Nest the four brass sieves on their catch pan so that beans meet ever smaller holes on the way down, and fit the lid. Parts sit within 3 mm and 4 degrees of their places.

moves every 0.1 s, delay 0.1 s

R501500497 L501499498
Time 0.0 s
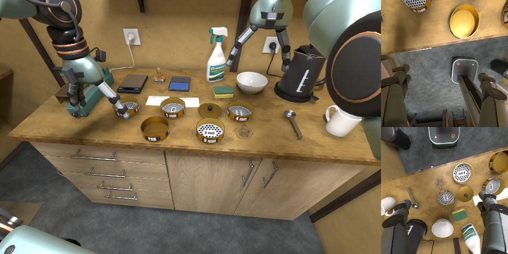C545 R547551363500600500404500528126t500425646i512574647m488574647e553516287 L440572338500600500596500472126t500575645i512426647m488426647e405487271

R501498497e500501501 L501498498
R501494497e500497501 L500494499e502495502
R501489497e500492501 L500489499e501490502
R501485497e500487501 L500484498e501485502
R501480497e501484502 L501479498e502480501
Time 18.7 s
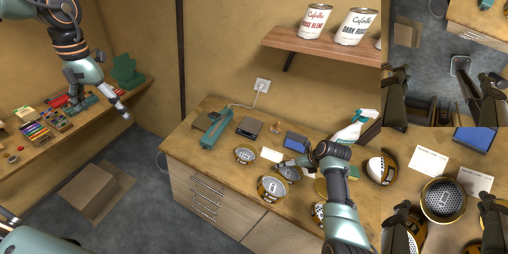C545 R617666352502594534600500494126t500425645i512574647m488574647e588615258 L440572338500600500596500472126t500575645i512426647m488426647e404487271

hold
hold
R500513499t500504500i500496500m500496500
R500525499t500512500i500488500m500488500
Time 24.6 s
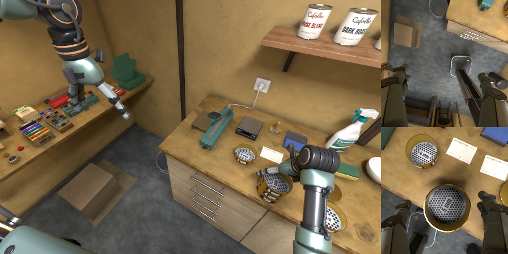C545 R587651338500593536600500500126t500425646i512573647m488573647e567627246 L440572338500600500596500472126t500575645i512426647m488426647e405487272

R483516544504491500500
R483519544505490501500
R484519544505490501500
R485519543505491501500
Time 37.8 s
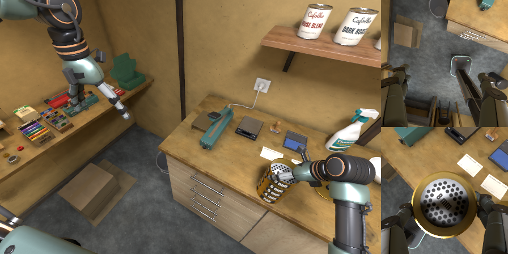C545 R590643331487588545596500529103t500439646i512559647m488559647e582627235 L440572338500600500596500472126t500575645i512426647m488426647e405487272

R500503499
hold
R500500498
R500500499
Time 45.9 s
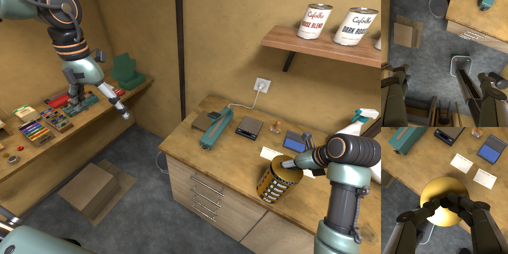C545 R589629331495591540599500512012t500485645i512514646m488514646e577625247 L440572338500600500596500472126t500575645i512426647m488426647e404487272

R499502499497500498500
R499505499495500497500
R499505499
R500503499
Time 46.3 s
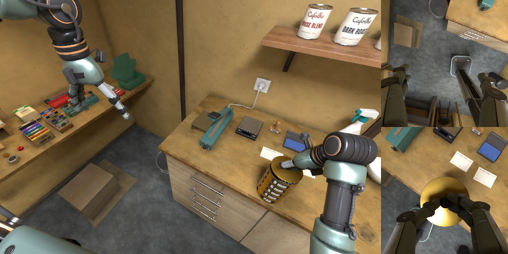C545 R589631331497593537599498512012t500485645i512514646m488514646e575625249 L440572338500600500596500472126t500575645i512426647m488426647e405487272

R501504499
R501505498
R500505498
R500505498
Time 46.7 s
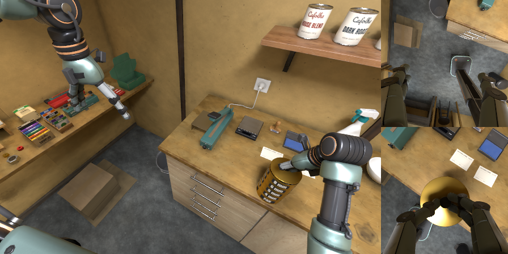C545 R589633331497593536599498512012t500485645i512514646m488514646e574625248 L440572338500600500596500472126t500575645i512426647m488426647e405487272

R500504499
R500503499
R500501499
hold
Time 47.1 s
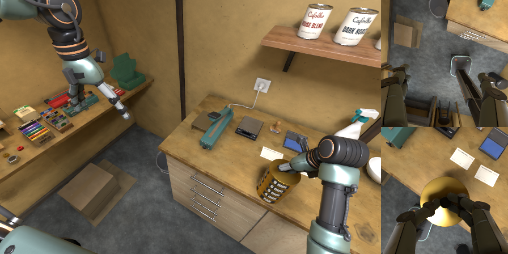C545 R589635331497593536599498512012t500485645i512514646m488514646e574626247 L440573338500600500596500472126t500575645i512426647m488426647e405487272

hold
Rt500507497i500495498m500494498
Rt500501500i500499500m500499500
Rt500498500i500501500m500502500
Rt500497500i500503500m500503500
Rt500496500i500504500m500504500
Rt500492500i500509500m500509500
Rt500484500i500517500m500520500
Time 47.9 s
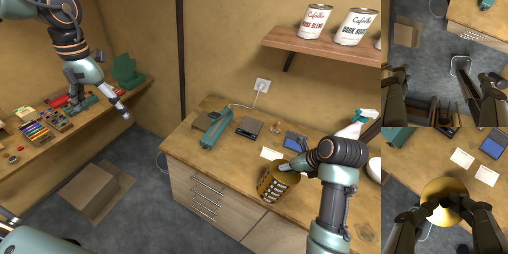C545 R589635331497593536599498512019t500481645i512517646m488517646e574626247 L440573338500600500596500472126t500575645i512426647m488426647e405487272

Rt500477501i500523501m500531500
Rt500473500i500527500m500540497
Rt500473500i500527500m500544494
Rm500526497
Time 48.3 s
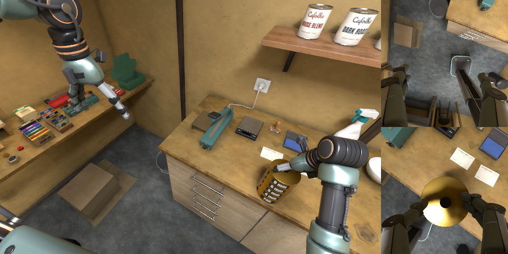C545 R589635331498593536599498512075t500455646i512543647m488551646e574626247 L440573338500600500596500472126t500575645i512426647m488426647e405487272

Rm500504501
Rm500491504
Ri500502500m500489503
hold
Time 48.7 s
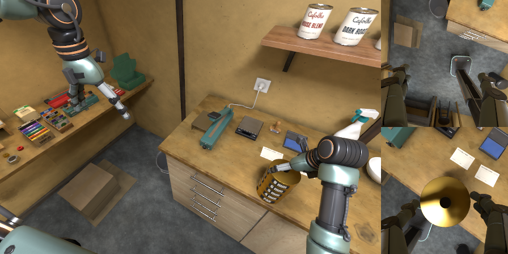C545 R589635331497593536599498512102t500441645i512557647m488563646e574626247 L440572338500600500596500472126t500575645i512426647m488426647e405487272

hold
hold
R500498499
R501492498
R503482495
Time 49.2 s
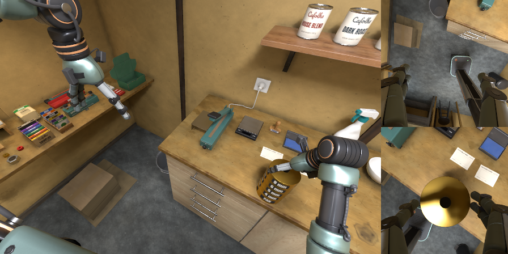C545 R589635331497593536599498512100t500441645i512558647m488558646e574626247 L440572338500600500596500472126t500575645i512426647m488426647e405487272

R511478486
R521484474
R529491464
R532497461
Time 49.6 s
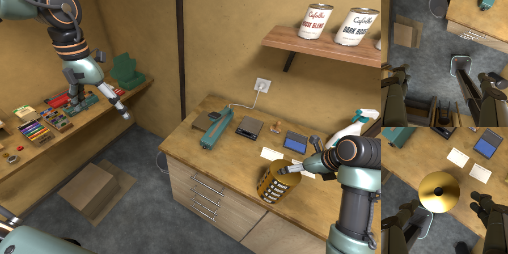C545 R595628324498593536599498512100t500441645i512558647m488558646e583624244 L440573338500600500596500472126t500575645i512426647m488426647e405487271

R531499462
R528500465
R524499469500500500500
R521499472
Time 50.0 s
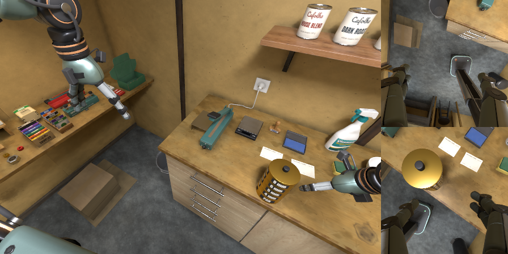C545 R608628309498593536599498512100t500441645i512558647m488558646e614612218 L440572338500600500596500472126t500575645i512426647m488426647e404488272

R519498475
R515498479
R508498488
hold
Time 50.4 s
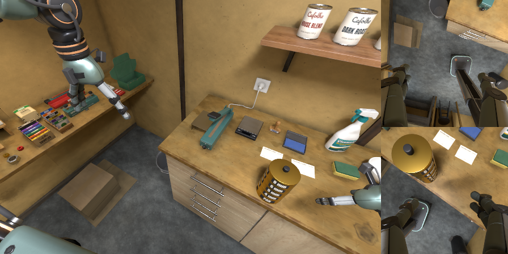C545 R614628301498593536599498512100t500441645i512558647m488558646e630590203 L440572339500600500596500472126t500575645i512426647m488426647e404488272

hold
hold
hold
hold
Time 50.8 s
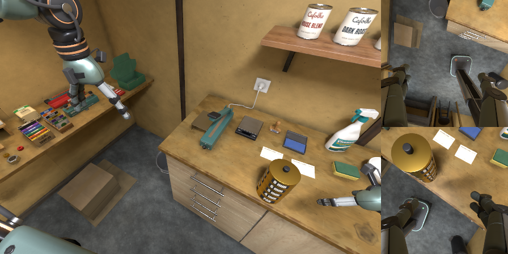C545 R614628301498593536599498512100t500441645i512558647m488558646e631590203 L440573338500600500596500472126t500575645i512426647m488426647e405487272

hold
hold
hold
hold
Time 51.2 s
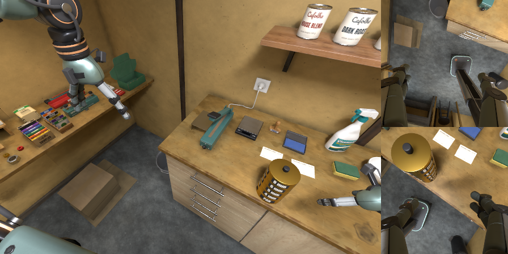C545 R614627301498593536599498512100t500441645i512558647m488558646e630590203 L440572338500600500596500472126t500575645i512426647m488426647e405487272

hold
hold
hold
hold
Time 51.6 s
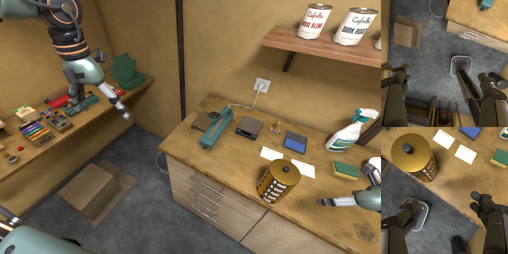C545 R614628301498593536599498512100t500441645i512558647m488558646e630590203 L440572338500600500596500472126t500575645i512426647m488426647e405487272

hold
hold
hold
hold
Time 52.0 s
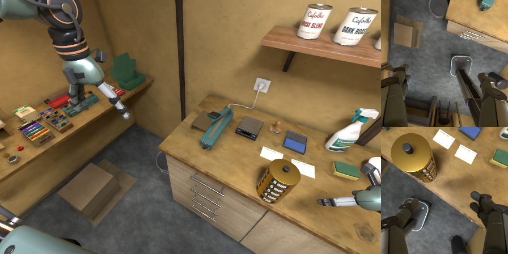C545 R614628301498593536599498512100t500441645i512558647m488558646e630590203 L440572338500600500596500472126t500575645i512426647m488426647e405487272

done
